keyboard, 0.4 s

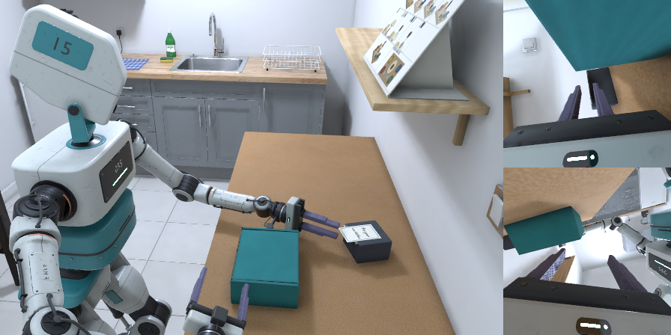R -68 748 787, 11 0 99, -92 -39 10, 105. L 272 794 1070, 88 4 -47, -3 100 2, 30. Base. Camera 1673, 0 47 88, 100 0 0

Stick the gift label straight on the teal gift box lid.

L> d20 f3 s11 x4
